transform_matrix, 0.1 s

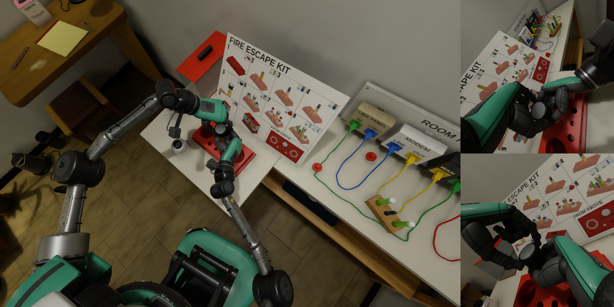R 634 122 88, 50 82 -28, 86 -52 1, 2, tips 19 34 123, 18 56 123, 6 45 59, -10 43 56, -22 42 51. L 625 111 134, 1 0 -100, -46 89 0, 22, tips 18 -23 124, 14 -74 125, 6 -45 63, -11 -43 56, -22 -42 51. Base. Camera 401 -132 754, 24 26 -94, 44 -89 -13
right matrix: 0.135 0.857 0.498 0.634 0.246 -0.516 0.821 0.122 0.960 0.011 -0.280 0.088; gripper: 0.002; thumb: 0.019 0.034 0.123; index: 0.018 0.056 0.123; middle: 0.006 0.045 0.059; ring: -0.010 0.043 0.056; little: -0.022 0.042 0.051
left matrix: -0.890 -0.455 0.009 0.625 -0.455 0.890 0.002 0.111 -0.009 -0.003 -1.000 0.134; gripper: 0.022; thumb: 0.018 -0.023 0.124; index: 0.014 -0.074 0.125; middle: 0.006 -0.045 0.063; ring: -0.011 -0.043 0.056; little: -0.022 -0.042 0.051
base: 0.000 0.000 0.000

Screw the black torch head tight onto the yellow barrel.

right matrix: 0.135 0.861 0.490 0.634 0.245 -0.508 0.826 0.122 0.960 0.009 -0.280 0.088; gripper: 0.000; thumb: 0.018 0.041 0.121; index: 0.018 0.052 0.122; middle: 0.006 0.045 0.060; ring: -0.010 0.044 0.055; little: -0.021 0.041 0.051
left matrix: -0.870 -0.493 0.008 0.624 -0.493 0.870 0.002 0.111 -0.008 -0.003 -1.000 0.133; gripper: 0.008; thumb: 0.016 -0.030 0.123; index: 0.015 -0.066 0.124; ring: -0.011 -0.043 0.055; little: -0.021 -0.042 0.051
